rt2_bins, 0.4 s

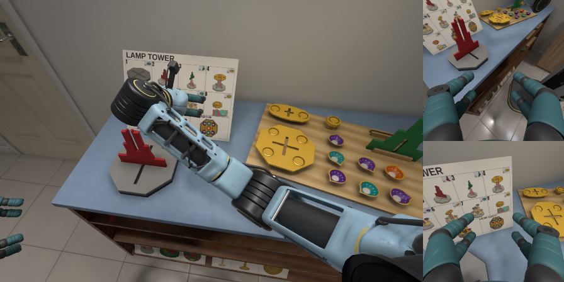R 591 -78 1043, 63 -52 -58, -64 -77 0, 63, tips 19 -40 131, 19 39 131, -19 41 131, -19 -40 131. L 364 325 992, 21 -79 -57, -97 -26 0, 64, tips 19 40 131, 19 -40 131, -19 -40 131, -19 40 131. Base. Head -15 49. Camera 128 -18 1409, 63 -18 -76, -27 -96 0

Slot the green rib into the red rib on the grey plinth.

0 128 128 128 128 128 128 110 128 128 128 128 128 128 128 128 128 128 128 128 128 128 128 128 128 128 109 128 128 128 128 128 128 128 128 128 128 128 128 132 125 99 128 128
